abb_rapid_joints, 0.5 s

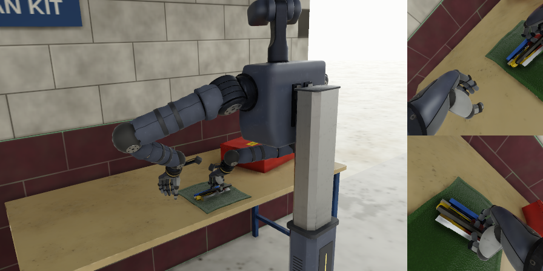R joints 22 17 -69 94 -9 -74 74, 434 -16 24, 0 0 -100, 100 -4 0, 3, tips 18 33 106, 20 58 107, 6 45 63, -10 43 56, -22 42 51. L joints 51 65 -100 119 5 -46 82, 414 238 98, 3 -1 -100, -98 22 -3, 30, tips 15 -24 124, 21 -70 125, 4 -70 126, -13 -69 122, -27 -72 109. Torso joints 872. Base. Camera -714 912 697, 77 -58 -25, -61 -79 -4
T_ROB_R: MoveAbsJ [21.7,17.4,-69.1,94.2,-8.8,-73.9,74.3], vmax, fine, tool0;
T_ROB_R: g_MoveTo 3.2;
T_ROB_R: Set_thumb [18.2,33.4,106.4];
T_ROB_R: Set_index [19.5,58.2,107.4];
T_ROB_R: Set_middle [6.1,44.9,62.5];
T_ROB_R: Set_ring [-10.0,43.0,55.7];
T_ROB_R: Set_little [-21.7,41.5,50.7];
T_ROB_L: MoveAbsJ [50.8,64.8,-99.8,119.1,4.6,-45.9,81.6], vmax, fine, tool0;
T_ROB_L: g_MoveTo 30.1;
T_ROB_L: Set_thumb [14.9,-24.4,124.4];
T_ROB_L: Set_index [21.1,-69.5,125.2];
T_ROB_L: Set_middle [3.9,-69.5,125.5];
T_ROB_L: Set_ring [-12.7,-69.3,122.0];
T_ROB_L: Set_little [-27.4,-71.9,109.1];
Set_torso [871.8];
Set_base [0.0,0.0,0.0];

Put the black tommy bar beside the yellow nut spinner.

T_ROB_R: MoveAbsJ [21.7,17.4,-69.1,94.1,-8.8,-73.8,74.3], vmax, fine, tool0;
T_ROB_R: g_MoveTo 6.2;
T_ROB_R: Set_thumb [18.0,30.6,107.1];
T_ROB_R: Set_index [19.3,60.6,107.2];
T_ROB_R: Set_middle [6.1,44.9,62.4];
T_ROB_R: Set_ring [-10.2,43.3,55.5];
T_ROB_R: Set_little [-21.0,40.6,51.3];
T_ROB_L: MoveAbsJ [50.8,64.8,-99.8,119.1,4.5,-45.9,81.6], vmax, fine, tool0;
T_ROB_L: g_MoveTo 30.4;
T_ROB_L: Set_thumb [15.1,-23.8,124.4];
T_ROB_L: Set_index [21.0,-69.6,125.2];
T_ROB_L: Set_middle [3.9,-69.8,125.5];
T_ROB_L: Set_ring [-12.7,-69.4,122.0];
T_ROB_L: Set_little [-27.4,-72.0,109.1];
